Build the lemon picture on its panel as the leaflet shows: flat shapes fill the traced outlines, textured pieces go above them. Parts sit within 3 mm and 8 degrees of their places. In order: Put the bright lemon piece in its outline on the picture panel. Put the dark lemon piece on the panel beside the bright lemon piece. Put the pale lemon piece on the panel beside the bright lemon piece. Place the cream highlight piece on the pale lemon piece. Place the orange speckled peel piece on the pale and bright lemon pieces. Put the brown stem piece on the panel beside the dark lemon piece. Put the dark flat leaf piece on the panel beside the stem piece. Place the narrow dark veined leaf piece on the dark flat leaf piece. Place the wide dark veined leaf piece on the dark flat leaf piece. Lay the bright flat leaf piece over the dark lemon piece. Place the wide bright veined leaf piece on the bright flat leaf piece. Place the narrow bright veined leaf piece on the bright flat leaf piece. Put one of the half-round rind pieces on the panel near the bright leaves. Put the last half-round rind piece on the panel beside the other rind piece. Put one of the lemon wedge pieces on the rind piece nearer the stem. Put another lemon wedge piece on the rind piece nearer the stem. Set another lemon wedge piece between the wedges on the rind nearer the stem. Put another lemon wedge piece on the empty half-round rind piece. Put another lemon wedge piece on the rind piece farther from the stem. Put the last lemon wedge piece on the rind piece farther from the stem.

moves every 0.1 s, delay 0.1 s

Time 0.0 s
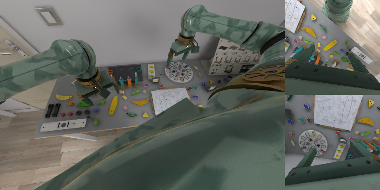C561 R550601360499600500414499450110e609546317 L458595299500600500414500449110e397545262 E469561

hold
E510495
E535483
E564469
E583461
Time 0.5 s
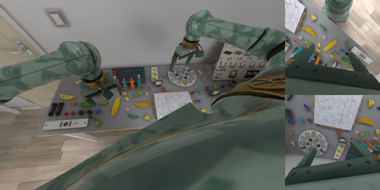C558 R564602353499600500409499460110e618547304 L466596303500600500409500459110e401546272 E476558

E579463
E554475
hold
hold
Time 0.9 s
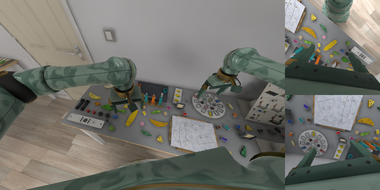C551 R593604331499600500401499485110e632549269 L485599308500600500401500483110e415548295 E491551

hold
hold
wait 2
L499509504500504500460
L499521510500508500460
